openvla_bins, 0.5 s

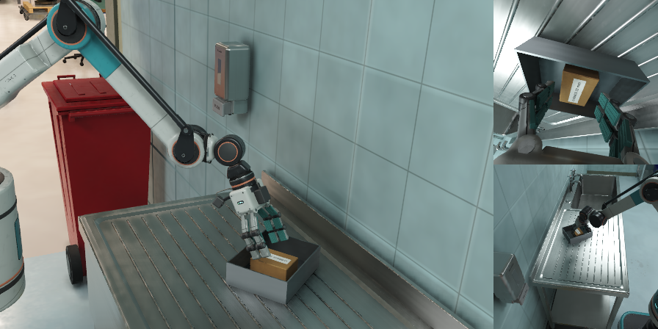R 56 196 1379, 38 92 10, 49 -29 82, 86. Camera 760, 4 -93 -36

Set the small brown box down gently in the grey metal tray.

116 58 111 128 128 128 184
